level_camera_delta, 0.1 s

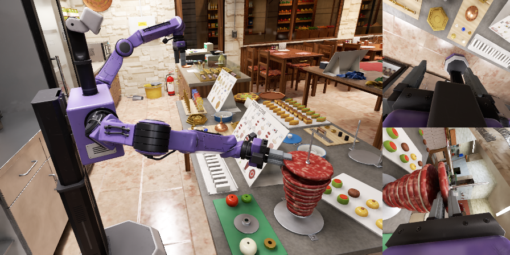R 301 453 678, 92 10 -37, 10 -99 -4, 14. L -82 236 1466, 0 100 0, 39 0 -92, 94. Base. Camera 693, -2 42 91, 100 6 0

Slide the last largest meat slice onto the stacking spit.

R500508500500500500515 L500500500 B500500500
